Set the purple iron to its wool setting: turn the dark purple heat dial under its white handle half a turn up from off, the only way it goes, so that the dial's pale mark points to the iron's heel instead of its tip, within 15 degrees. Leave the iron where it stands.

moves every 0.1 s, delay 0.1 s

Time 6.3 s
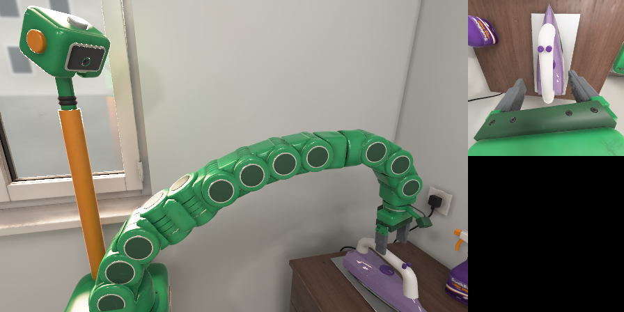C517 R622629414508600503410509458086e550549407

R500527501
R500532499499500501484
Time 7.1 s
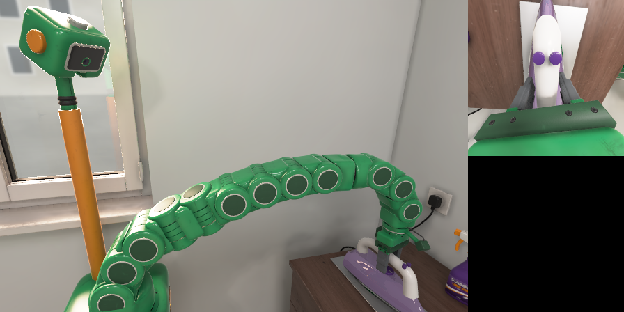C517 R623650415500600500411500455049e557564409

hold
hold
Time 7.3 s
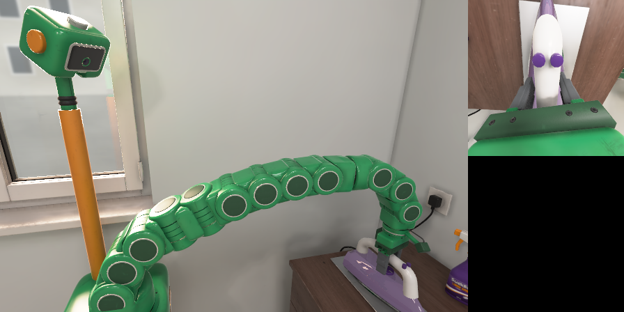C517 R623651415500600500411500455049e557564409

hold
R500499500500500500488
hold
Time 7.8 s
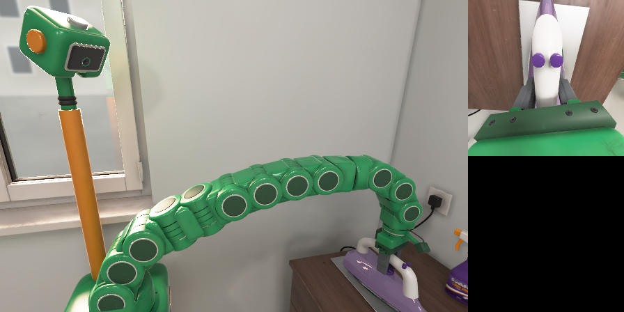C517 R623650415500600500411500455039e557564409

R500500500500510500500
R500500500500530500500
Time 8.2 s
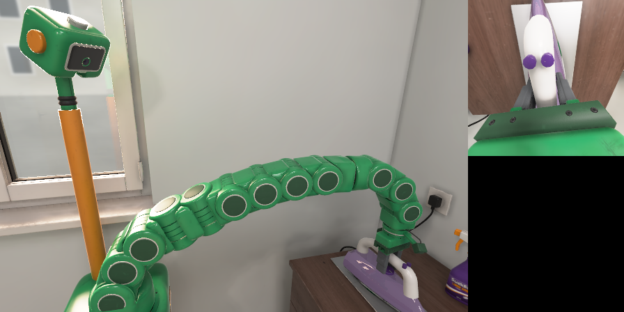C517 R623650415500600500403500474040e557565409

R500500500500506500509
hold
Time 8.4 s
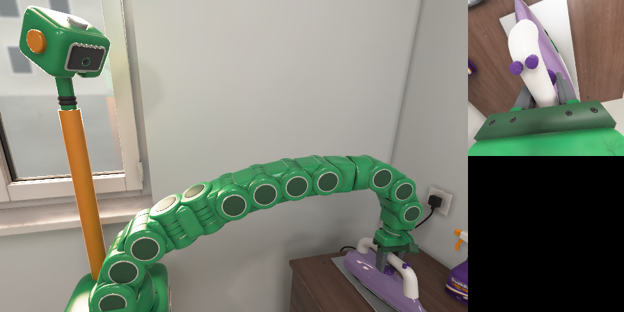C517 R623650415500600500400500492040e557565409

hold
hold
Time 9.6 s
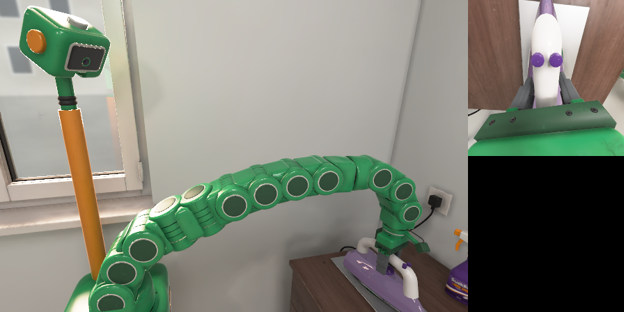C517 R623651415500600500411500454045e557565409

hold
R500499500500503499500
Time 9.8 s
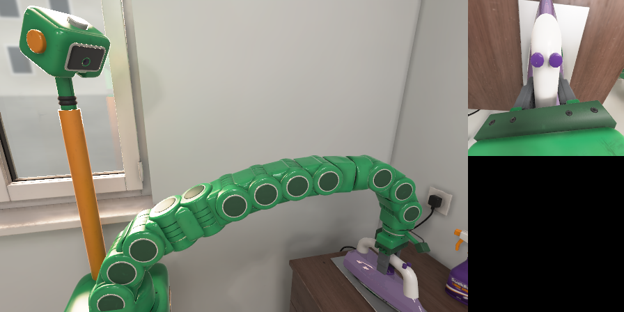C517 R623651415500600500411499454040e557565409

R501499500500520499500
R501499500500538500500
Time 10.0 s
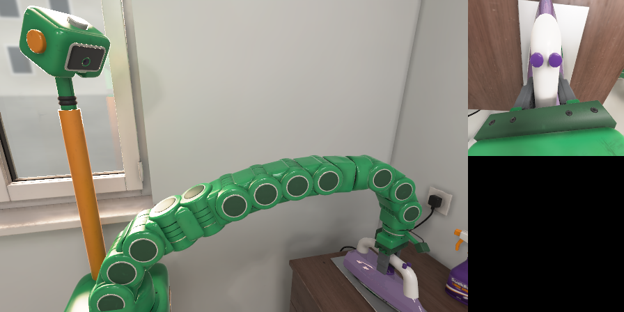C517 R623651415500600500410500456040e557564409

R500499500500530500500
R500499499500511500510
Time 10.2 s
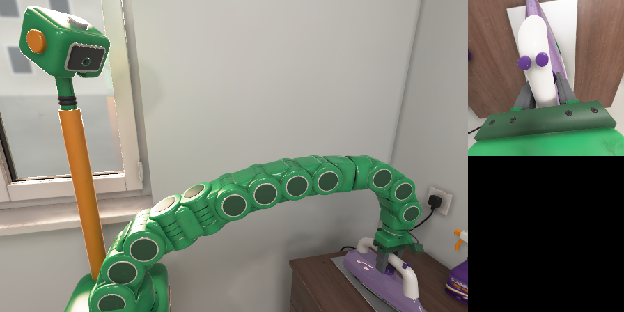C517 R623651415500600500402500482040e557565409

R499499500500502500508
R500500500
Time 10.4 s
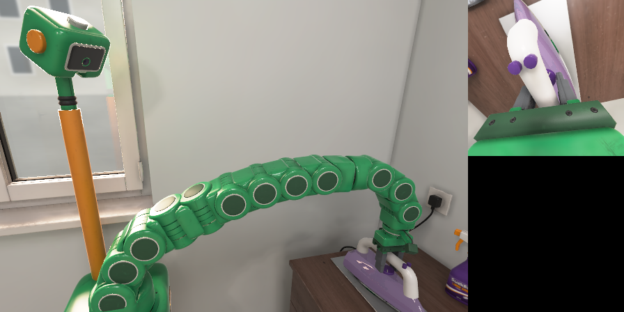C517 R623651415500600500400500492048e557564409

R500500500
R500499500500498500500
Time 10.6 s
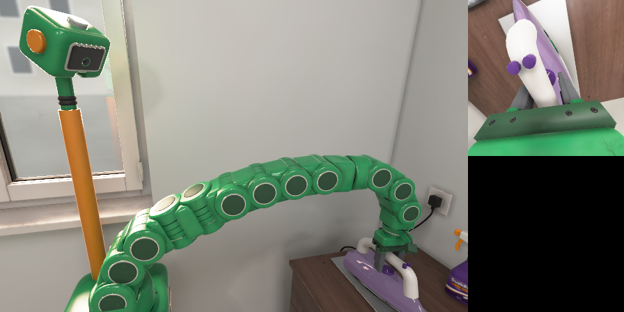C517 R623651415500600500400500492048e557564410

R500499500500480500500
R500500500500462500500
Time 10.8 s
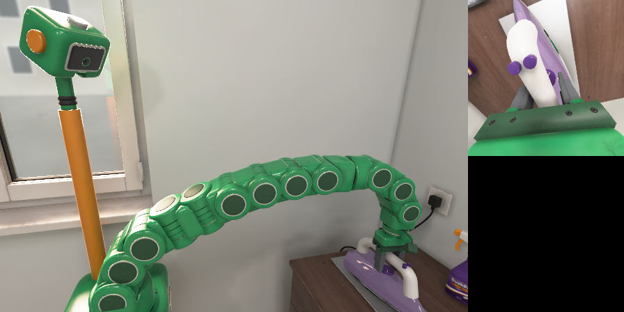C517 R623651415500600500400500491048e557564409

R500500500500470500500
R500500500500488500500
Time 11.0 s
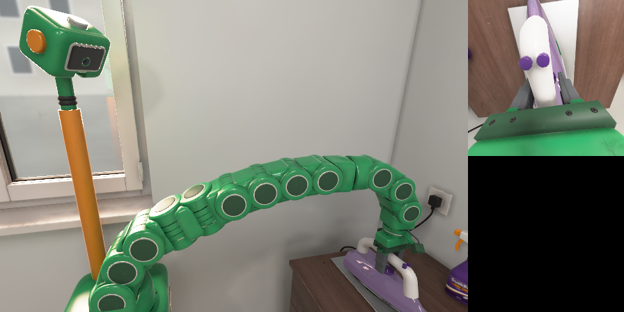C517 R623651415500600500407500464048e557564409

hold
hold
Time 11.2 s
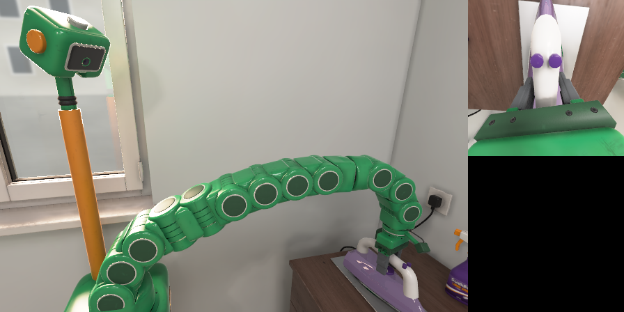C517 R623651415500600500411500454048e557564409

R500499500500501500489
hold
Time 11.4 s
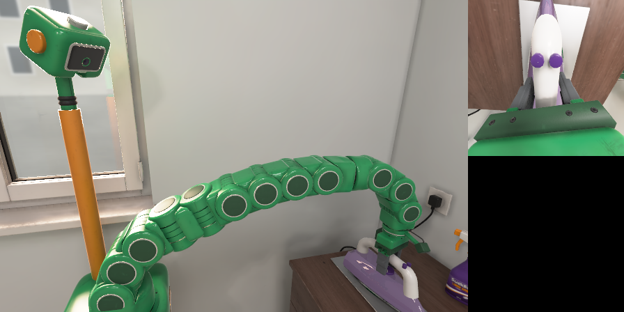C517 R623651415500600500411500454048e557564409

hold
hold
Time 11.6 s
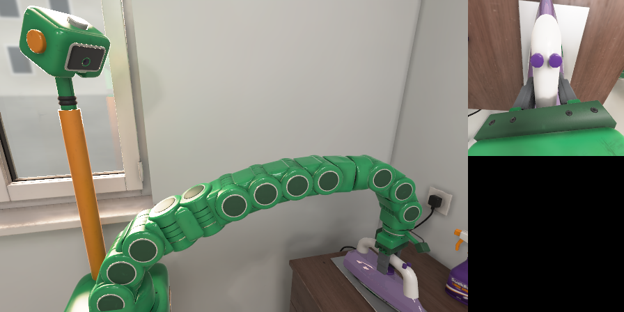C517 R623651415500600500411500455040e557564409

R500500500500502500500
R500500500500519500500
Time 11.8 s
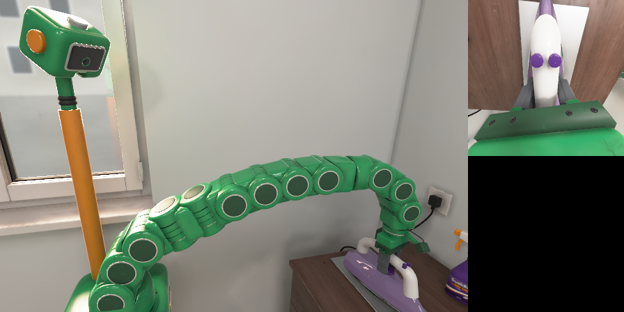C517 R623651415500600500411500455040e557564409

R500500500500537500500
R500500500500530500500
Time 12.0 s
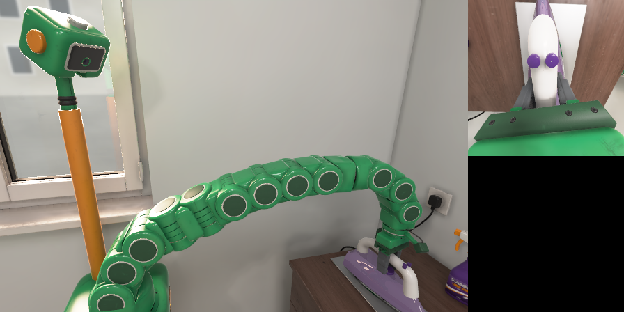C517 R623651415500600500406500466040e557564409

R499500500500513500509
hold
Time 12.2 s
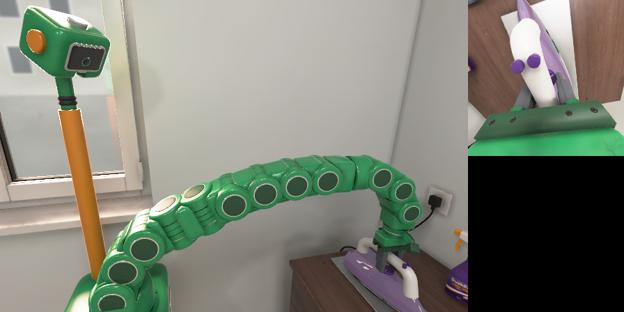C517 R623651415500600500401500490040e557565409

hold
hold
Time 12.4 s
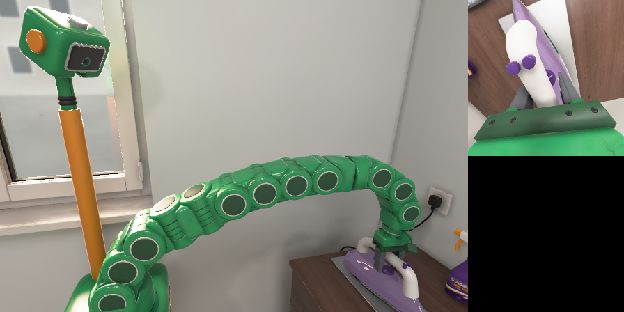C517 R623651415500600500400500493049e557564409

R500499500500497500500
R500500500500480500500
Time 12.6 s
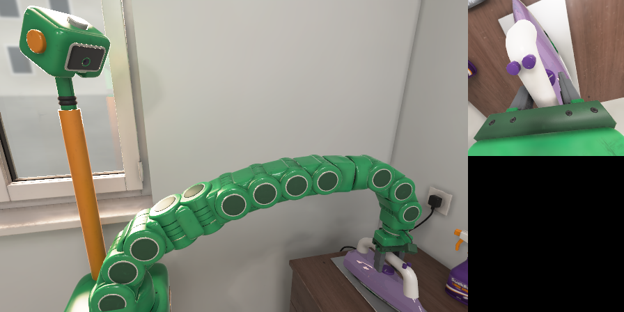C517 R623651415500600500400500493049e557564410

R500500500500462500500
R500500500500470500500
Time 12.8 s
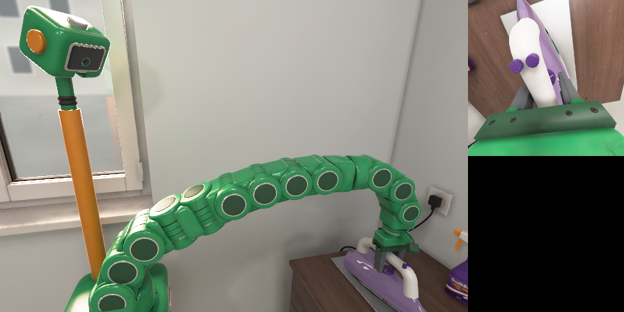C517 R623651415500600500402500480049e557564409

R501499499500488500500
hold
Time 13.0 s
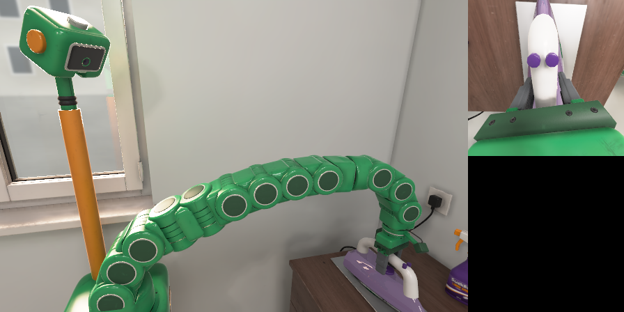C517 R623651415500600500410500456049e557564409

hold
R499500500500501500488
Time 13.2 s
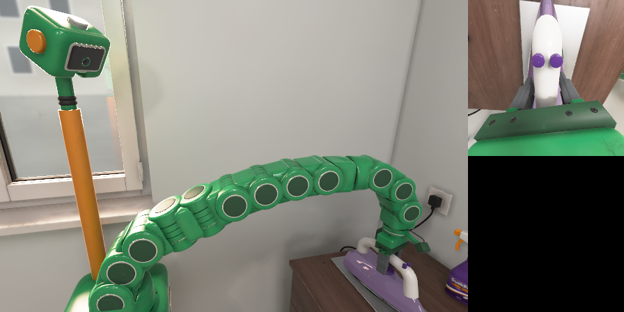C517 R623650415500600500411500454049e557564409

hold
hold
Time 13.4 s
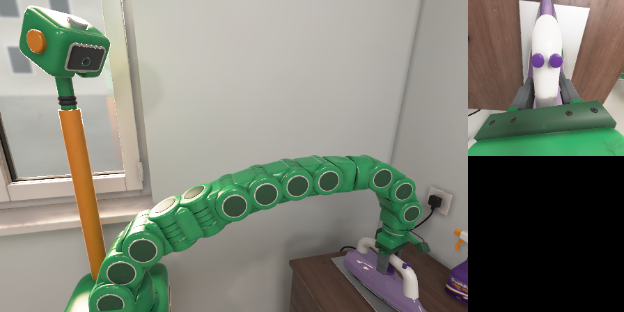C517 R623651415500600500411500454041e557564409

hold
R500500500500502500500
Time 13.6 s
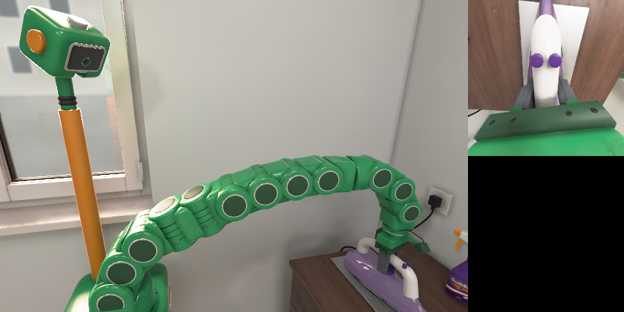C517 R623651415500600500411500455040e557564409

R500500500500520500500
R500500500500538500500
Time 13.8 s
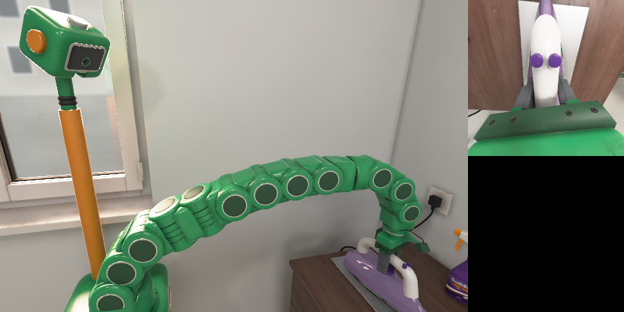C517 R623651415500600500410500456040e557564409

R500500500500530500500
R499500500501512500510
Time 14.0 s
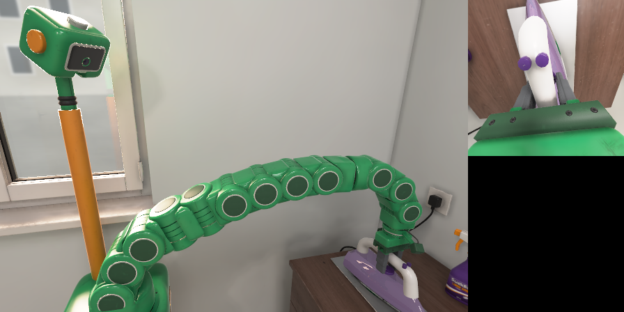C517 R623651415500600499402500482040e557565409

R499500500500502500509
hold
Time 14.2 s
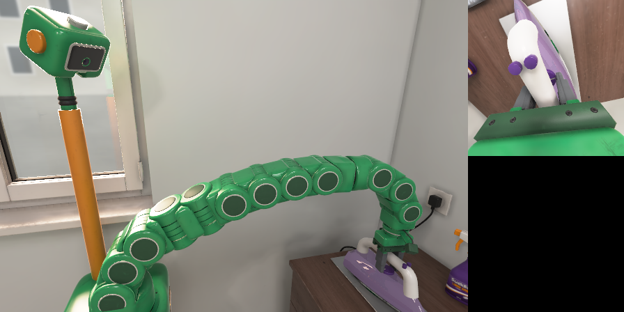C517 R623651415500600500400500492040e557564409

hold
hold
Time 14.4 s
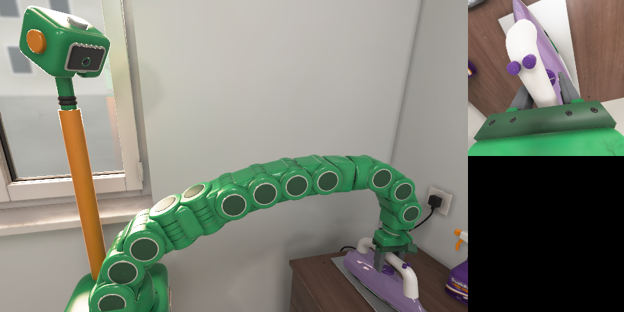C517 R623651415500600500400500492049e557564409

hold
R500499500500478500500
R500499500500460500500
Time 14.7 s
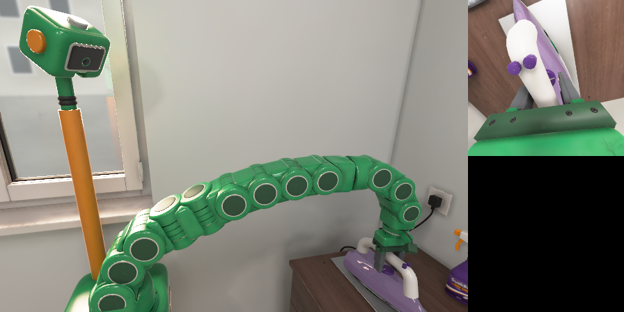C517 R623651415500600500400500492049e557564409

R500500500500470500500
hold
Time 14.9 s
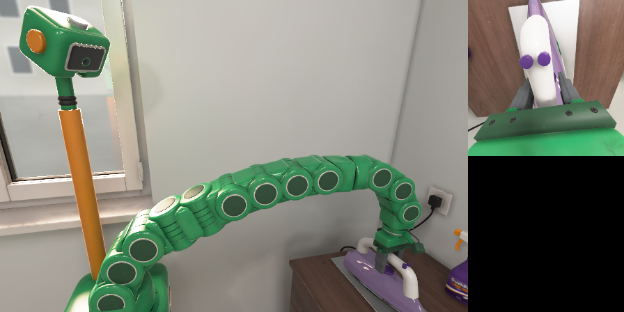C517 R623651415500600499407500463049e557564409

hold
hold
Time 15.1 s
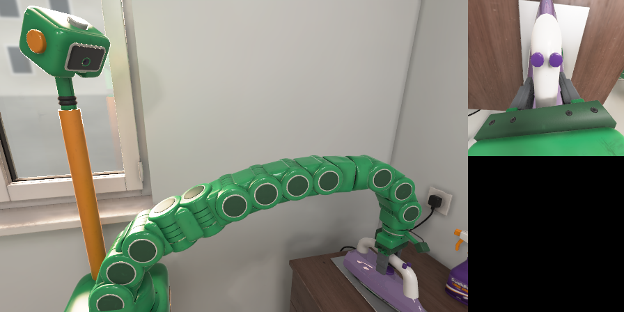C517 R623651415500600499411500454049e557564409

R500499500500500500488
hold
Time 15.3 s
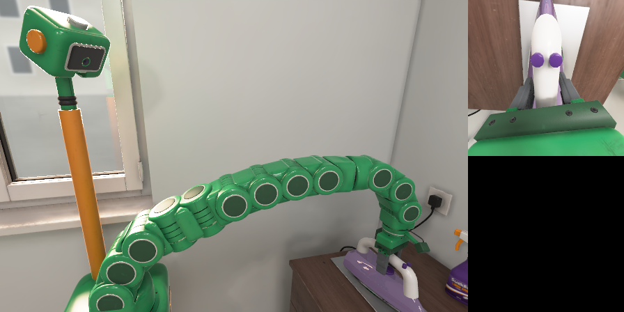C517 R623651415500600500411500455049e557564409

hold
hold
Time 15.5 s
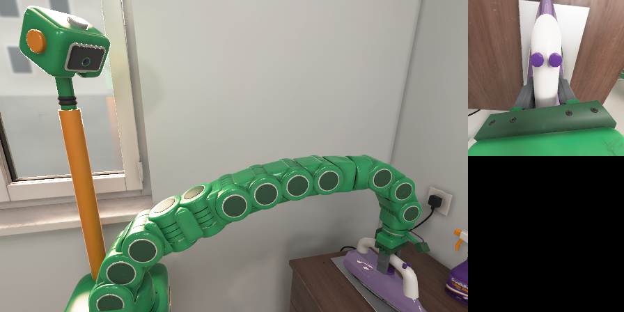C517 R623651415500600499411500454040e557564409

R500500500501512500500
R500500500501533500500
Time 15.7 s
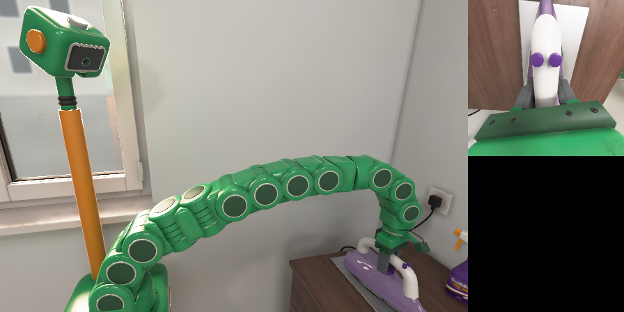C517 R623651415500600499411500454040e557564409

R500500500500535500500
R500500500500519500500
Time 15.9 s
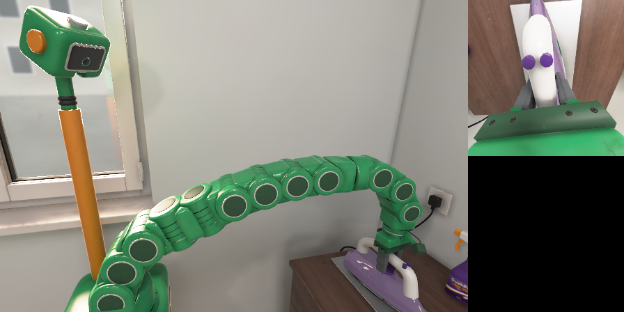C517 R623651415500600500403500476040e557564409

R499500499500505500509
hold
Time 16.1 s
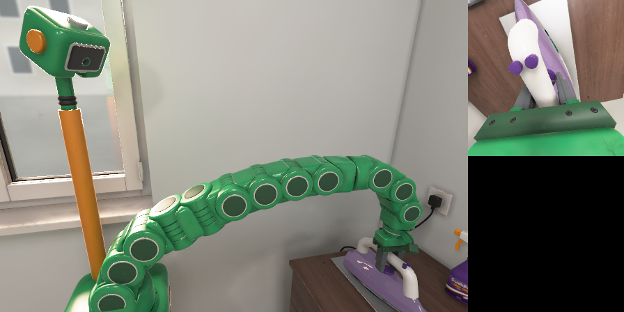C517 R623651415500600500400500492040e557565409

R500500500499500500500
hold
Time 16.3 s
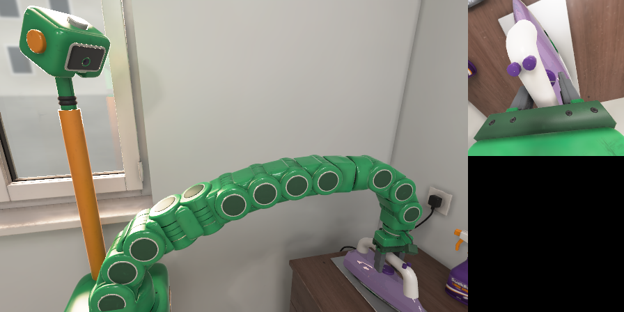C517 R623651415500600500400500492049e557564409

R500499500500488500500
R500499500500467500500
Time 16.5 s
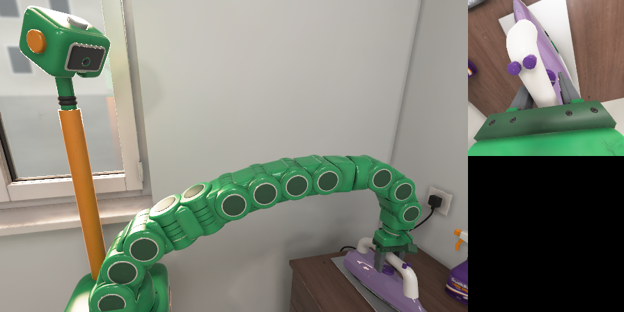C517 R623651415500600500400500492049e557564409

R500500500500465500500
R500500499500482500500
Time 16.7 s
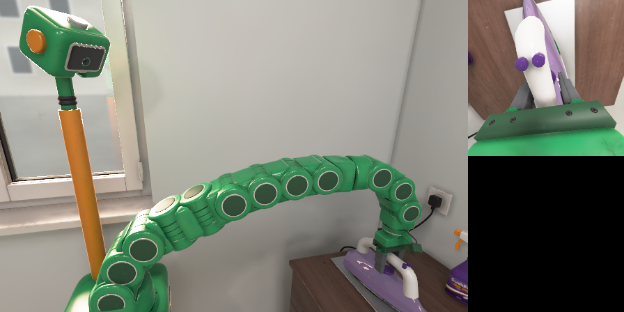C517 R623651415500600500405500470049e557564409

R500499500500495500500
hold
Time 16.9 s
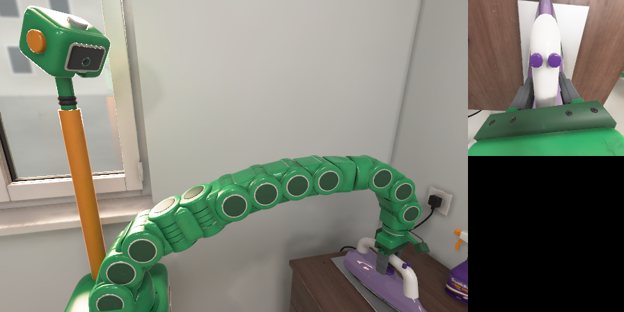C517 R623651415500600500411500455049e557564409

R500500500
R500500500500501500488
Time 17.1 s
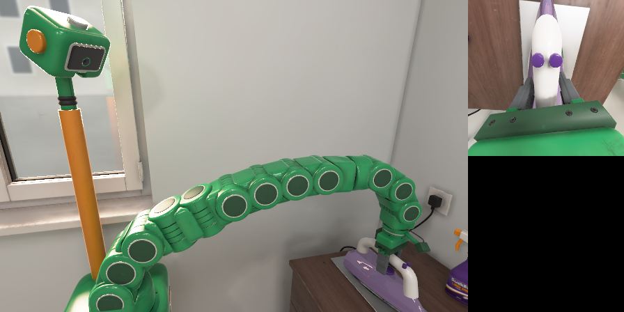C517 R623650415500600500411500454049e557564409

hold
hold
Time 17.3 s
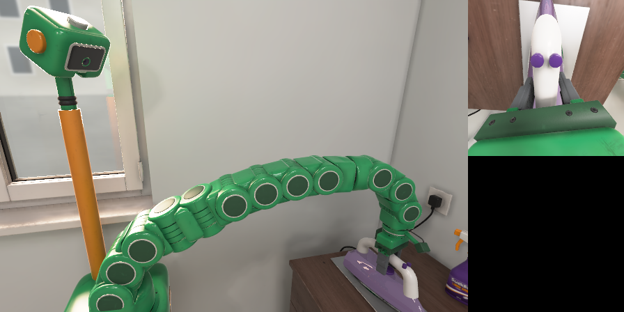C517 R623651415500600500411500455041e557564409

hold
R500500500500503500500
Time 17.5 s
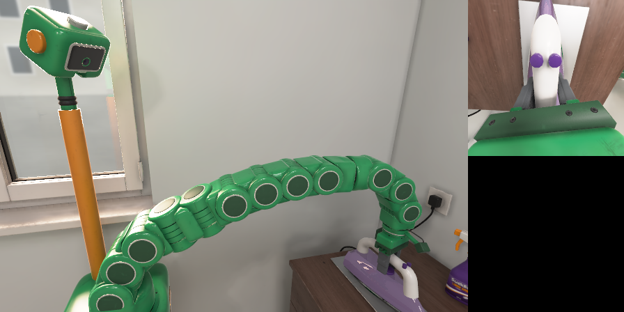C517 R623651415500600500411500455040e557564409

R500500500500521500500
R500500500500538500500
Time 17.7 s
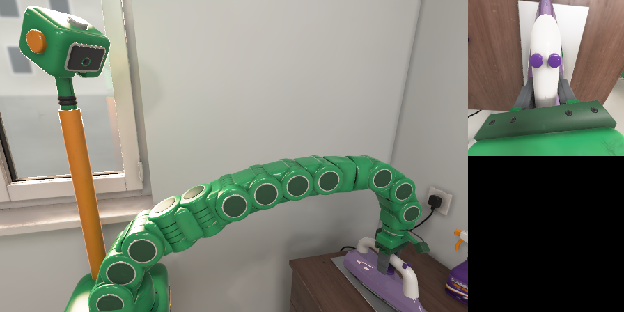C517 R623651415500600500410500456040e557564409

R500500500500529500500
R499500500500510500510
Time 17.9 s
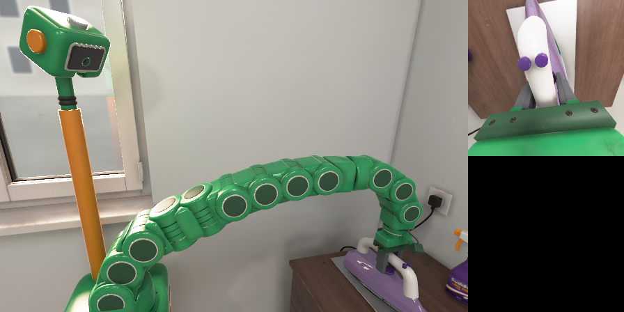C517 R623651415500600500401500483040e557565409

R499500500500501500509
R500499500500500500500
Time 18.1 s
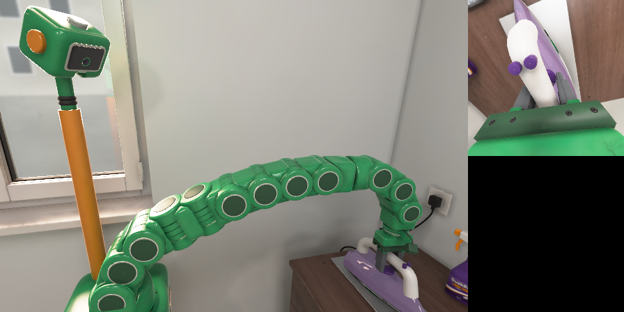C517 R623651415500600500400500492048e557564409

hold
R500499500500497500500
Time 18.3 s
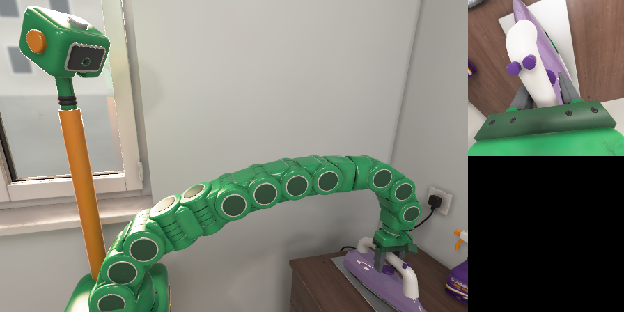C517 R623651415500600500400500492049e557564409

R500500500500478500500
R500500500500462500500
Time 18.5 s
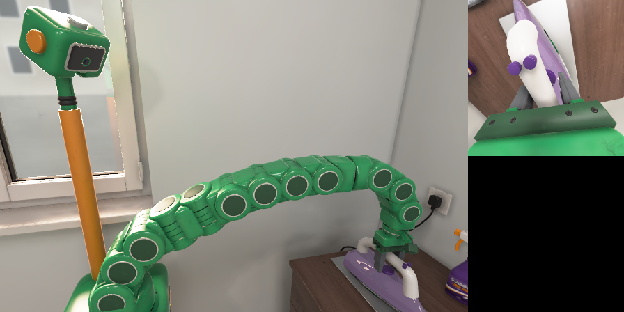C517 R623651415500600500400500490049e557564409

R500500499500472500500
R500499501500489500500
